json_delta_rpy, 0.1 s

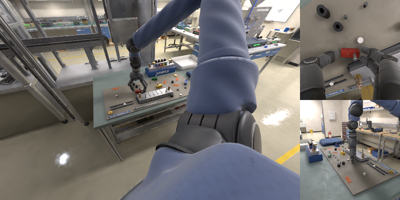R 638 -508 42, 0 0 -100, -84 -55 0, 63, tips 0 -44 176, 15 42 178, -15 42 178. Base. Head -48 44. Camera 110 -69 586, 48 -53 -70, -74 -67 0

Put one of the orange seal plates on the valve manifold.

{"arm": {"position": {"x": 0.5, "y": 0.1, "z": 9.4}}}
